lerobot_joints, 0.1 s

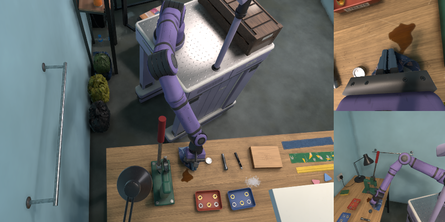R joints -47 68 33 94 -123 30 -73, 506 627 823, 28 50 -82, 87 -49 0, 2. Camera 914 768 2144, -31 -33 -89, -84 53 10
{"j1.pos": -46.6, "j2.pos": 67.9, "j3.pos": 33.5, "j4.pos": 93.7, "j5.pos": -122.9, "j6.pos": 29.7, "j7.pos": -72.7, "grip.pos": 2}

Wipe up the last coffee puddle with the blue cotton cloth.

{"j1.pos": -47.3, "j2.pos": 68.5, "j3.pos": 33.2, "j4.pos": 92.3, "j5.pos": -122.0, "j6.pos": 29.2, "j7.pos": -73.4, "grip.pos": 6}
